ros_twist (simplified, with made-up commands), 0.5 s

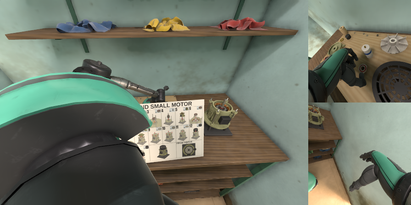R 259 -376 481, 0 0 -100, 99 14 0, 96, tips 15 -12 123, 21 106 124, 4 106 125, -13 107 122, -28 104 102. L 349 582 41, 16 7 -98, 41 -91 0, 29, tips 16 -17 107, 16 -77 108, 6 -43 74, -10 -40 66, -21 -39 59. Base. Head 57 39. Camera 50 72 587, 42 65 -63, 84 -55 -1

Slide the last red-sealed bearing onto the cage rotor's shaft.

right_twist: {linear: {x: 0.000, y: 0.000, z: 0.000}, angular: {x: 0.00, y: 0.00, z: 0.00}}
right_gripper: {position: 0.096}
right_thumb: {thumb_x: 0.000, thumb_y: 0.000, thumb_z: 0.000}
right_index: {index_x: 0.000, index_y: 0.000, index_z: 0.000}
right_middle: {middle_x: 0.000, middle_y: 0.000, middle_z: 0.000}
right_ring: {ring_x: 0.000, ring_y: 0.000, ring_z: 0.000}
right_little: {little_x: 0.000, little_y: 0.000, little_z: 0.000}
left_twist: {linear: {x: 0.000, y: 0.003, z: -0.019}, angular: {x: 0.00, y: 0.00, z: 0.03}}
left_gripper: {position: 0.028}
left_thumb: {thumb_x: 0.000, thumb_y: 0.000, thumb_z: 0.000}
left_index: {index_x: 0.000, index_y: 0.000, index_z: 0.000}
left_middle: {middle_x: 0.000, middle_y: 0.000, middle_z: 0.000}
left_ring: {ring_x: 0.000, ring_y: 0.000, ring_z: 0.000}
left_little: {little_x: 0.000, little_y: 0.000, little_z: 0.000}
cmd_vel: {linear: {x: 0.000, y: 0.000}, angular: {z: 0.000}}
head: {pan: 0.00, tilt: 0.00}
